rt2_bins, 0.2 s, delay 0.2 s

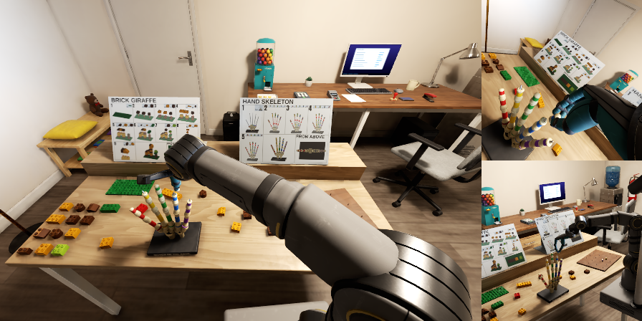R 402 304 1043, 2 23 -97, 98 20 7, 5, tips 13 30 104, 20 47 106, 5 48 105. Base. Camera 25 153 1416, 78 -6 -62, -7 -100 0

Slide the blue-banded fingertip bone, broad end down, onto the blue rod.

0 127 128 128 129 128 129 255 128 128 128 128 128 128 128 128 128 128 128 128
